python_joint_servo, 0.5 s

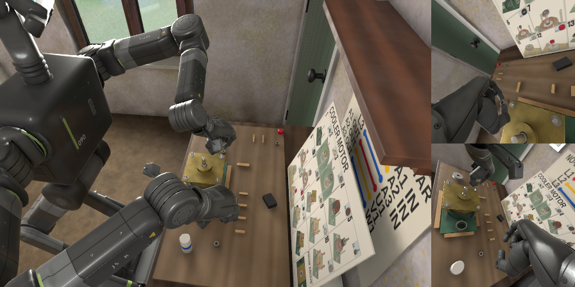R joints 97 59 -86 107 96 -60 -2, 476 -198 163, -1 -1 -100, 64 77 -1, 9, tips 18 30 106, 18 64 108, 6 43 74, -10 40 66, -21 39 60. L joints 108 12 -105 100 79 -105 127, 453 57 128, -9 9 -99, -71 -71 0, 2, tips 18 -34 106, 18 -58 108, 6 -45 62, -10 -42 56, -22 -42 51. Torso joints 289. Base. Camera 546 -530 744, -13 70 -70, 99 15 -3
right.servo_j([1.686, 1.035, -1.497, 1.872, 1.670, -1.056, -0.039])
right.gripper.move(0.009)
right.move_thumb(0.018, 0.030, 0.106)
right.move_index(0.018, 0.064, 0.108)
right.move_middle(0.006, 0.043, 0.074)
right.move_ring(-0.010, 0.040, 0.066)
right.move_little(-0.021, 0.039, 0.060)
left.servo_j([1.888, 0.202, -1.834, 1.741, 1.378, -1.833, 2.214])
left.gripper.move(0.002)
left.move_thumb(0.018, -0.034, 0.106)
left.move_index(0.018, -0.058, 0.108)
left.move_middle(0.006, -0.045, 0.062)
left.move_ring(-0.010, -0.042, 0.056)
left.move_little(-0.022, -0.042, 0.051)
torso.move(0.289)
base.move(0.000, 0.000, 0.000)

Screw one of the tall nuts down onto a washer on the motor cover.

right.servo_j([1.699, 1.036, -1.519, 1.871, 1.677, -1.043, -0.043])
right.move_index(0.017, 0.064, 0.108)
right.move_middle(0.006, 0.043, 0.073)
left.servo_j([1.902, 0.190, -1.868, 1.740, 1.393, -1.799, 2.233])
left.gripper.move(0.000)
left.move_thumb(0.018, -0.040, 0.102)
left.move_index(0.019, -0.050, 0.104)
left.move_ring(-0.010, -0.042, 0.057)
torso.move(0.291)
